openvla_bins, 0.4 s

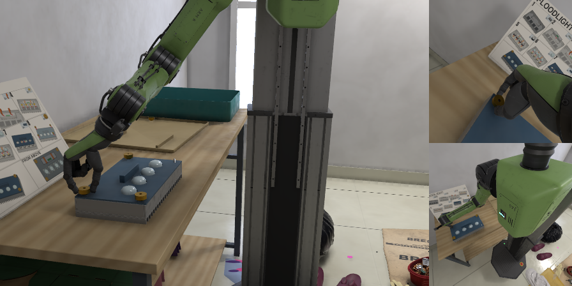R -298 102 1027, -1 96 28, -100 -2 3, 11, tips 11 29 124, 19 64 125, 7 45 70, -10 41 62. Base. Camera 461, 2 -96 -28

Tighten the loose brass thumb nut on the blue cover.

128 128 128 128 128 128 44 128 117 130 126 139 130 128 128 128 128 128 128 128 128 128
